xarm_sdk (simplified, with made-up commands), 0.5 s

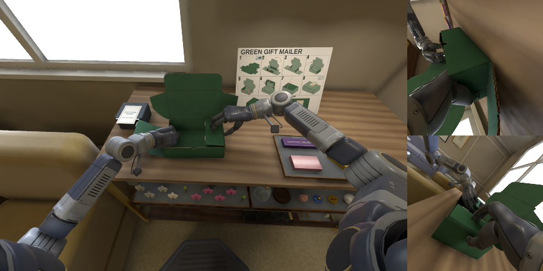R 528 -92 81, 3 50 -87, 4 87 50, 45, tips 15 17 125, 24 75 126, 7 78 126, -10 40 66, -21 39 60. L 562 115 34, 86 0 -51, 5 99 9, 0, tips 13 -42 124, 24 -54 125, 5 -52 124, -10 -43 56, -22 -42 51. Base. Head -3 50. Camera 108 -5 556, 64 -3 -77, -5 -100 0
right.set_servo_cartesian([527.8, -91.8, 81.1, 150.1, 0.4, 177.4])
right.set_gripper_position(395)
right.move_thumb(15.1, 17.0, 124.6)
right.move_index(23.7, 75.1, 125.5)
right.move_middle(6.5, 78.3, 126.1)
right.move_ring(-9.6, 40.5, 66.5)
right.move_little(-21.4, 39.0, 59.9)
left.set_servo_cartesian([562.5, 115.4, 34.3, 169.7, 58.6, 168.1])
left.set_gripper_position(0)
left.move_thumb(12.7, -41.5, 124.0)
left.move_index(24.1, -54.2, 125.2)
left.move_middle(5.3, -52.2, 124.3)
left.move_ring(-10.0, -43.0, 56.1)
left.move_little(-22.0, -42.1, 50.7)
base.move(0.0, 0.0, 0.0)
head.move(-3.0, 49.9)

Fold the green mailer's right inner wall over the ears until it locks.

right.set_servo_cartesian([528.1, -101.2, 77.5, 148.1, 0.4, 177.4])
right.set_gripper_position(212)
right.move_thumb(15.1, 30.1, 122.8)
right.move_index(23.3, 67.2, 124.7)
right.move_middle(6.6, 68.8, 124.1)
right.move_ring(-9.6, 40.5, 63.9)
right.move_little(-21.4, 39.0, 57.8)
left.set_servo_cartesian([562.1, 114.5, 22.8, 167.9, 59.1, 166.0])
left.set_gripper_position(2)
left.move_thumb(22.0, -83.7, 96.1)
left.move_index(18.9, -31.7, 114.0)
left.move_middle(4.8, -34.4, 112.6)
left.move_ring(-10.1, -42.8, 56.0)
left.move_little(-21.5, -41.7, 51.0)
